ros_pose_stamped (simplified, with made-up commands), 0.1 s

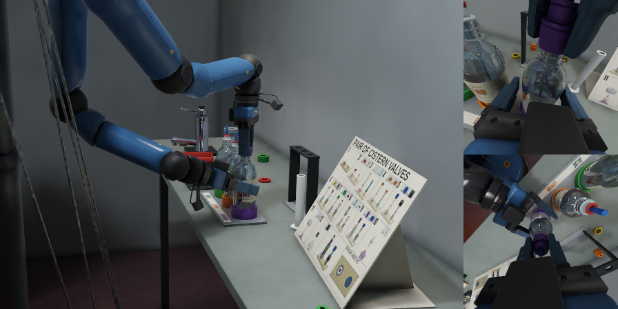R 516 163 1020, -1 0 -100, 50 87 -1, 33. L 522 164 916, 93 15 -34, 16 -99 0, 84. Base. Camera 49 -1404 1383, 26 94 -23, 97 -26 2
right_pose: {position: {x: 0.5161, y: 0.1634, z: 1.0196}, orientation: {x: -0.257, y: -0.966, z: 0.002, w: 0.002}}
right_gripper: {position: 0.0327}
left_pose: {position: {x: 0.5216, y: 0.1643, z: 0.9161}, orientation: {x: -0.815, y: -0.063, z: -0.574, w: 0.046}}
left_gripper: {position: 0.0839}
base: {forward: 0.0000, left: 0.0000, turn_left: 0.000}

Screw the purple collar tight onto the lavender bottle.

right_pose: {position: {x: 0.5162, y: 0.1635, z: 1.0113}, orientation: {x: -0.257, y: -0.966, z: 0.002, w: 0.002}}
right_gripper: {position: 0.0249}
left_pose: {position: {x: 0.5211, y: 0.1642, z: 0.9160}, orientation: {x: -0.815, y: -0.063, z: -0.574, w: 0.046}}
base: {forward: 0.0000, left: -0.0001, turn_left: 0.000}
